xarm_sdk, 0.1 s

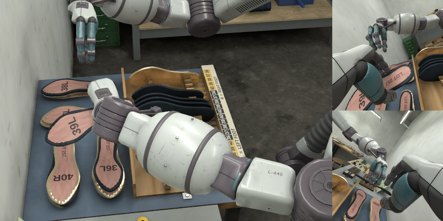R 786 -58 232, 3 63 -78, 0 78 63, 36, tips 21 30 153, 30 86 154, 5 86 154. L 745 109 169, 4 -43 -90, -29 86 -43, 51, tips 22 -21 153, 30 -92 154, 5 -93 154. Base. Camera 712 1062 993, -10 -75 -66, -99 12 1
right.set_servo_cartesian([786.1, -57.6, 232.0, 141.3, 1.4, 178.8])
right.set_gripper_position(257)
right.move_thumb(21.2, 29.5, 153.1)
right.move_index(29.9, 85.8, 154.5)
right.move_middle(5.4, 86.0, 154.1)
left.set_servo_cartesian([745.3, 109.1, 168.6, -154.7, -5.0, -163.5])
left.set_gripper_position(365)
left.move_thumb(21.8, -20.9, 153.2)
left.move_index(29.6, -92.2, 154.3)
left.move_middle(5.5, -92.6, 154.3)
base.move(0.0, 0.0, 0.0)

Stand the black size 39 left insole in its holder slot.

right.set_servo_cartesian([786.4, -6.5, 236.9, 138.1, 1.7, 178.7])
right.set_gripper_position(259)
right.move_thumb(21.1, 29.7, 153.1)
right.move_index(29.9, 85.9, 154.4)
right.move_middle(5.4, 86.1, 154.1)
left.set_servo_cartesian([727.3, 110.6, 168.7, -147.0, -4.1, -170.2])
left.set_gripper_position(258)
left.move_thumb(22.8, -42.9, 149.1)
left.move_index(29.5, -77.7, 151.3)
left.move_middle(5.6, -84.2, 152.2)
